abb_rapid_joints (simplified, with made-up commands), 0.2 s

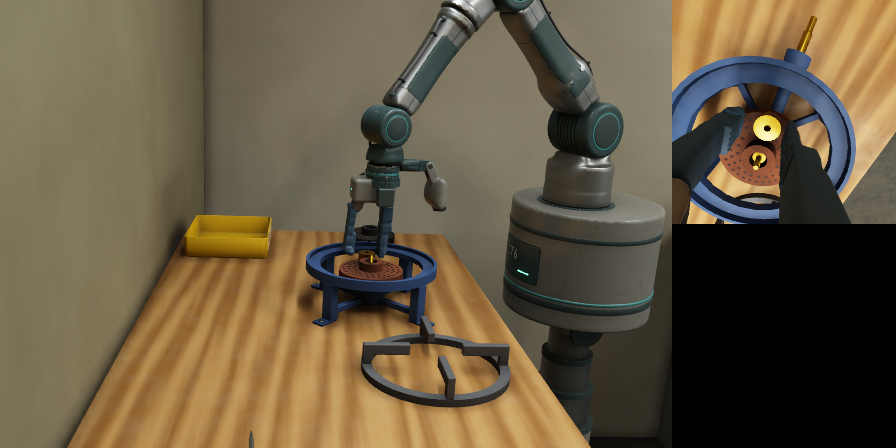R joints -14 38 104 -1 37 -68, 562 131 98, 1 0 -100, -99 13 -1, 49. Torso joints 250. Camera 1029 1441 522, -27 -93 -26, -96 27 4
MoveAbsJ [-14.0,38.2,104.2,-0.5,36.9,-68.4], v10, fine, tool0;
g_MoveTo 48.8;
Set_torso [250.0];

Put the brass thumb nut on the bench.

MoveAbsJ [-13.7,38.9,104.2,0.2,36.1,-69.2], v40, fine, tool0;
g_MoveTo 8.8;
